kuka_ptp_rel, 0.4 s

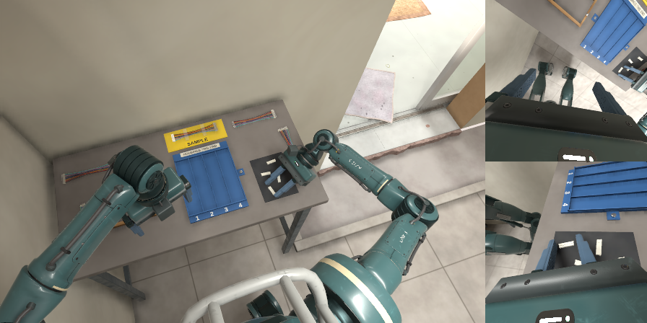R joints 4 67 -10 89 -58 80 -89, 394 -345 819, 8 81 -58, 100 -9 0, 38. L joints 121 8 -92 80 120 -97 74, 416 -28 1095, 0 0 -100, 0 -100 0, 110. Torso joints 321. Base. Camera 118 1 1812, 36 -29 -89, -62 -79 1

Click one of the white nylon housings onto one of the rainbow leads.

R: PTP_REL {A1 -0.02, A2 0.23, A3 0.16, A4 0.23, A5 0.18, A6 0.02, A7 0.23}
R: GRIP(0.3)
